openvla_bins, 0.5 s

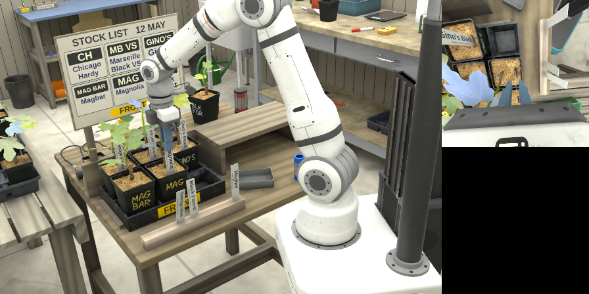R -150 -6 1379, 7 89 45, 52 36 -78, 14. Base. Camera 822, -7 -89 -45

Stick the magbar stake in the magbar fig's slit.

160 90 102 128 126 127 32 128 128 128
